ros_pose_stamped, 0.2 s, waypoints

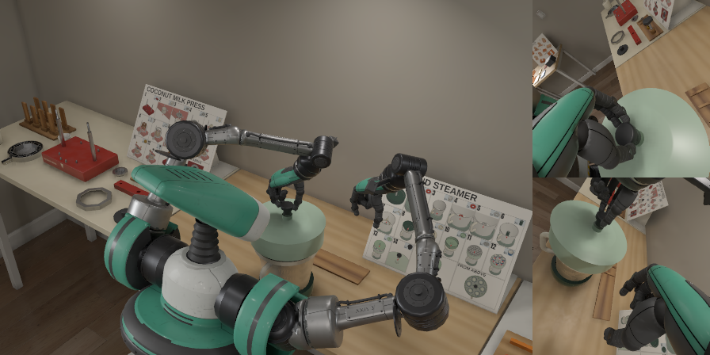R 476 -193 312, -1 -1 -100, 27 96 -1, 35, tips 15 12 125, 15 81 126, 6 44 74, -10 40 66, -21 39 60. L 420 15 303, 0 0 -100, 12 -99 0, 29, tips 15 -22 125, 24 -65 126, 7 -67 125, -10 -40 66, -21 -39 60. Base. Camera -665 -751 1234, 67 51 -54, 60 -80 -2
right_pose: {position: {x: 0.4762, y: -0.1929, z: 0.3124}, orientation: {x: -0.137, y: -0.991, z: 0.006, w: 0.002}}
right_gripper: {position: 0.0350}
right_thumb: {thumb_x: 0.0146, thumb_y: 0.0121, thumb_z: 0.1246}
right_index: {index_x: 0.0151, index_y: 0.0806, index_z: 0.1257}
right_middle: {middle_x: 0.0064, middle_y: 0.0435, middle_z: 0.0738}
right_ring: {ring_x: -0.0100, ring_y: 0.0399, ring_z: 0.0659}
right_little: {little_x: -0.0212, little_y: 0.0387, little_z: 0.0600}
left_pose: {position: {x: 0.4198, y: 0.0152, z: 0.3035}, orientation: {x: 0.998, y: 0.062, z: -0.001, w: 0.000}}
left_gripper: {position: 0.0291}
left_thumb: {thumb_x: 0.0147, thumb_y: -0.0222, thumb_z: 0.1246}
left_index: {index_x: 0.0239, index_y: -0.0654, index_z: 0.1258}
left_middle: {middle_x: 0.0066, middle_y: -0.0672, middle_z: 0.1254}
left_ring: {ring_x: -0.0098, ring_y: -0.0398, ring_z: 0.0661}
left_little: {little_x: -0.0215, little_y: -0.0390, little_z: 0.0597}
base: {forward: 0.0000, left: 0.0000, turn_left: 0.000}

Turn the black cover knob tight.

right_pose: {position: {x: 0.4759, y: -0.1937, z: 0.3125}, orientation: {x: -0.137, y: -0.991, z: 0.006, w: 0.002}}
right_gripper: {position: 0.0348}
right_thumb: {thumb_x: 0.0148, thumb_y: 0.0117, thumb_z: 0.1246}
right_index: {index_x: 0.0151, index_y: 0.0808, index_z: 0.1257}
right_middle: {middle_x: 0.0064, middle_y: 0.0435, middle_z: 0.0731}
right_ring: {ring_x: -0.0101, ring_y: 0.0400, ring_z: 0.0661}
right_little: {little_x: -0.0210, little_y: 0.0386, little_z: 0.0599}
left_pose: {position: {x: 0.4201, y: 0.0145, z: 0.3026}, orientation: {x: 1.000, y: -0.010, z: -0.001, w: 0.000}}
left_gripper: {position: 0.0120}
left_thumb: {thumb_x: 0.0168, thumb_y: -0.0452, thumb_z: 0.1187}
left_index: {index_x: 0.0230, index_y: -0.0574, index_z: 0.1229}
left_middle: {middle_x: 0.0055, middle_y: -0.0602, middle_z: 0.1223}
left_ring: {ring_x: -0.0098, ring_y: -0.0398, ring_z: 0.0636}
left_little: {little_x: -0.0210, little_y: -0.0390, little_z: 0.0573}
base: {forward: -0.0001, left: -0.0001, turn_left: 0.000}
